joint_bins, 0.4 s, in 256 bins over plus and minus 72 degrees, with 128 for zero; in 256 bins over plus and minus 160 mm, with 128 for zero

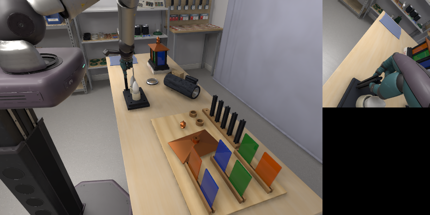R joints -38 70 33 93 -9 -2 -50, 231 513 138, 1 1 -100, -22 98 1, 3, tips 15 35 124, 16 60 125, 6 45 63, -10 42 56, -22 41 51. Torso joints 841. Base. Camera 367 -487 578, 7 82 -56, 100 -8 1

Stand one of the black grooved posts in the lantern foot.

128 128 128 128 128 128 128 12 127 119 130 127 136 130 128 128 128 128 128 128 128 128 128 128 128 128 128
